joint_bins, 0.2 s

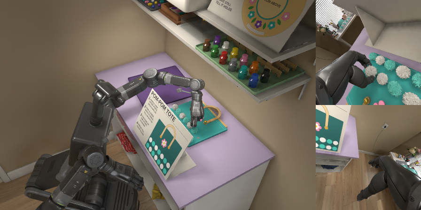R joints 57 111 17 123 118 -94 37, 321 -346 1043, 0 0 -100, 100 0 0, 96, tips 15 -12 123, 21 106 124, 4 106 125, -13 107 122, -28 104 102. L joints 124 35 -95 64 132 -81 -60, 624 158 892, 0 -1 -100, -2 100 -1, 28, tips 15 -26 124, 24 -69 125, 6 -69 125, -10 -42 56, -22 -42 50. Torso joints 101. Base. Camera 514 -955 2060, -6 73 -68, 100 6 -3

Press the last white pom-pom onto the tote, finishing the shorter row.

128 128 129 127 129 128 128 255 128 128 128 128 128 128 128 128 128 128 128 128 128 128 128 127 98 126 92 133 119 115 35 128 128 128 128 128 128 128 128 128 128 128 128 128 128 128 127 128 128 128
